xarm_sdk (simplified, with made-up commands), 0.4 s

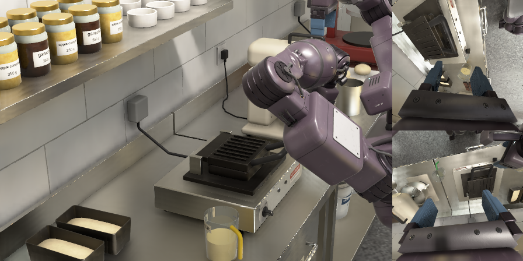R 435 -147 552, 0 0 -100, 0 100 0, 94. L 406 35 351, 35 0 -94, -81 49 -31, 60. Camera -124 1704 1050, 43 -81 -40, -88 -47 -2
right.set_servo_cartesian([435.0, -147.1, 551.6, -180.0, 0.0, 179.9])
right.set_gripper_position(850)
left.set_servo_cartesian([406.4, 35.2, 350.7, -161.7, 9.8, -117.9])
left.set_gripper_position(543)

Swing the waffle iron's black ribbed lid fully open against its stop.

right.set_servo_cartesian([435.0, -146.9, 551.4, -180.0, 0.0, 180.0])
left.set_servo_cartesian([437.1, 5.7, 262.1, -146.6, 4.9, -97.7])
